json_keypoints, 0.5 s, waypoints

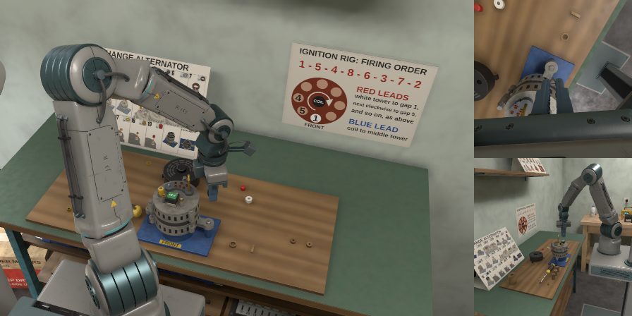R 413 -68 188, 0 0 -100, -87 -49 0, 8. Base. Camera -416 -314 1087, 73 17 -67, 26 -96 4
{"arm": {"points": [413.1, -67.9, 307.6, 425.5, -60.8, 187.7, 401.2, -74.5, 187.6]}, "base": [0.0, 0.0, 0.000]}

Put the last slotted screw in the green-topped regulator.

{"arm": {"points": [394.8, 35.6, 338.3, 405.1, 36.8, 218.3, 385.2, 34.9, 218.2]}, "base": [0.0, 0.1, 0.000]}
